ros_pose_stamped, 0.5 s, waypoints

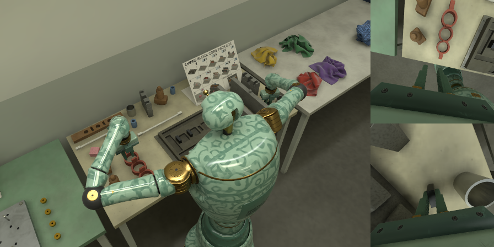R 376 -641 829, -1 0 -100, -39 -92 0, 16. L 349 328 1112, 0 1 -100, 0 -100 -1, 24. Base. Camera -459 514 2221, 56 -34 -76, -57 -82 -4
right_pose: {position: {x: 0.3758, y: -0.6411, z: 0.8295}, orientation: {x: 0.979, y: -0.201, z: -0.003, w: 0.001}}
right_gripper: {position: 0.0156}
left_pose: {position: {x: 0.3492, y: 0.3282, z: 1.1122}, orientation: {x: -1.000, y: 0.001, z: 0.000, w: 0.003}}
left_gripper: {position: 0.0244}
base: {forward: 0.0000, left: 0.0000, turn_left: 0.000}

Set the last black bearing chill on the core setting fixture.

right_pose: {position: {x: 0.3763, y: -0.6411, z: 0.8499}, orientation: {x: 0.978, y: -0.206, z: 0.000, w: 0.006}}
right_gripper: {position: 0.0072}
left_pose: {position: {x: 0.3487, y: 0.3280, z: 1.1130}, orientation: {x: -1.000, y: 0.003, z: -0.005, w: 0.003}}
base: {forward: -0.0001, left: 0.0001, turn_left: 0.001}
